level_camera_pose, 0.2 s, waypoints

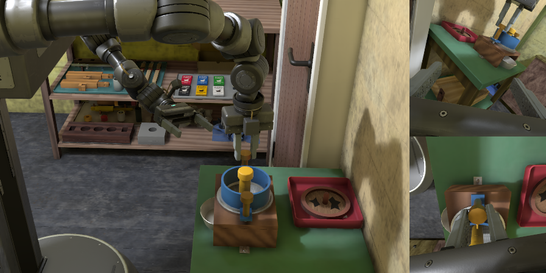R 97 657 989, 0 100 0, 98 0 18, 27. L -30 732 1224, 63 9 -77, -74 -22 -64, 110. Camera 793, 0 52 85, 100 0 0
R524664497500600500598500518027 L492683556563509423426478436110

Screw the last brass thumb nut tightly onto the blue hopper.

R524664497500600500593500464000
